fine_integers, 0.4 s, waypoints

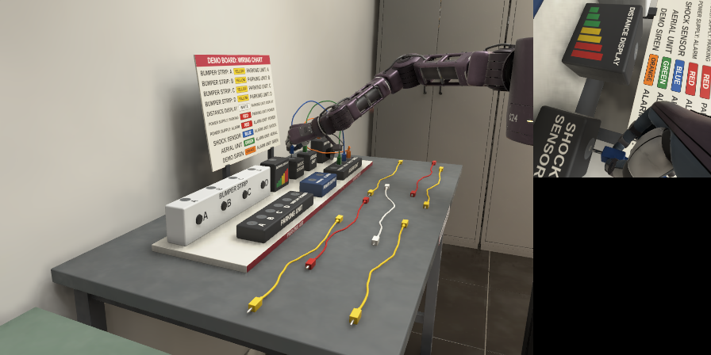R 567 -484 112, 23 -78 -59, 97 26 3, 3, tips 14 27 104, 14 48 106, 5 38 53, -9 36 47, -18 35 43. Base. Camera 737 931 396, -6 -96 -26, -100 6 -1
56681,-48375,11181,14089,18018,-6792,309,1357,2731,10409,1380,4775,10569,525,3824,5280,-878,3552,4722,-1831,3492,4269,0,0,0

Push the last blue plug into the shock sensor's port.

56656,-48356,10380,14091,18020,-6787,0,1478,3918,10017,1574,3480,10072,523,3822,5265,-849,3533,4708,-1788,3445,4313,-17,-6,-1
